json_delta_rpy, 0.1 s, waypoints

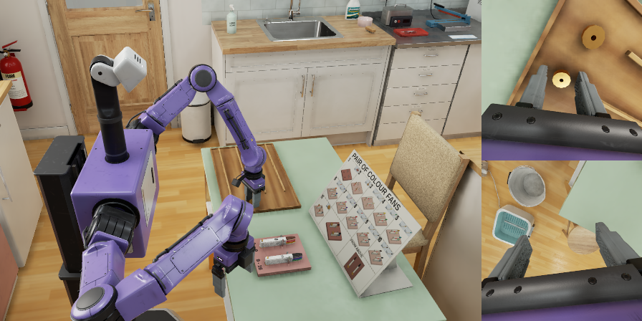R 383 -317 1052, 0 0 -100, 68 74 0, 94. L 462 265 823, 0 0 -100, -51 86 0, 42. Base. Camera 372 -1056 1910, 3 83 -56, 100 -3 1

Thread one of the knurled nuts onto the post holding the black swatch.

{"right": {"position": {"x": 0.7, "y": -0.8, "z": 0.0}, "rotation": {"roll": -0.3, "pitch": 0.4, "yaw": 0.1}}, "left": {"grip": 0.00}, "base": {"forward": 0.2, "left": -0.1, "turn_left": 0.0}}
